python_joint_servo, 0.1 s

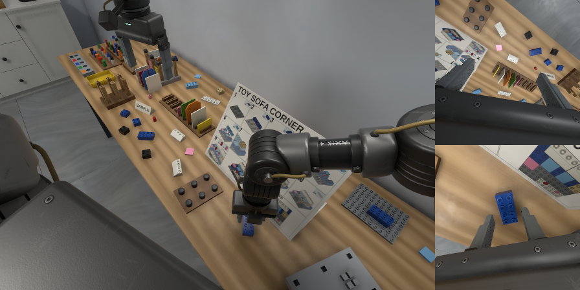R joints 90 -16 -113 96 -67 -2 -2, 372 79 53, 0 0 -100, 40 -92 0, 48. L joints -27 137 32 105 -74 38 134, 460 436 382, 0 0 -100, 0 100 0, 110. Torso joints 716. Base. Head 30 49. Camera 118 40 649, 57 33 -75, 50 -87 0
right.servo_j([1.575, -0.274, -1.970, 1.676, -1.171, -0.036, -0.041])
right.gripper.move(0.048)
left.servo_j([-0.465, 2.383, 0.552, 1.825, -1.288, 0.659, 2.337])
left.gripper.move(0.110)
torso.move(0.716)
base.move(0.000, 0.000, 0.000)
head.move(0.524, 0.849)

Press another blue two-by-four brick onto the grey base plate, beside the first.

right.servo_j([1.567, -0.275, -1.976, 1.669, -1.165, -0.045, -0.047])
left.servo_j([-0.464, 2.382, 0.552, 1.826, -1.288, 0.659, 2.336])
